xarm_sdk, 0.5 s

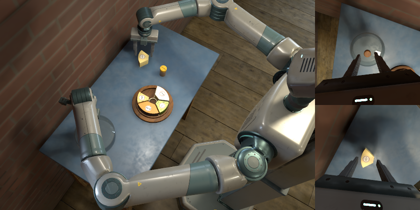R 734 -110 72, 0 -1 -100, -85 -52 0, 72. L 651 373 133, 0 0 -100, 51 -86 0, 54. Camera 233 623 1255, 20 -40 -89, -82 -57 7
right.set_servo_cartesian([734.0, -109.9, 71.7, 179.9, -0.4, -58.7])
right.set_gripper_position(475)
left.set_servo_cartesian([651.2, 373.4, 133.2, 180.0, -0.2, 30.5])
left.set_gripper_position(356)

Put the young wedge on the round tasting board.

right.set_servo_cartesian([735.1, -110.1, 38.2, 180.1, 0.0, -58.2])
left.set_servo_cartesian([651.2, 373.4, 133.1, 180.0, -0.2, 30.5])
